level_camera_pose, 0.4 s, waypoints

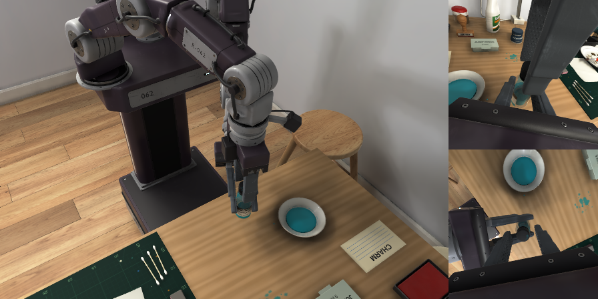R 42 590 487, 0 100 0, 26 0 -97, 47. L 43 649 477, 7 50 -86, -100 0 -8, 32. Camera 727, 0 71 71, 100 0 0
R510647372500600500526500403047 L511662369507550414400500492032

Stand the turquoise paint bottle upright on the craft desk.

R506636371500600500526500403047 L511662369507550414400500492023
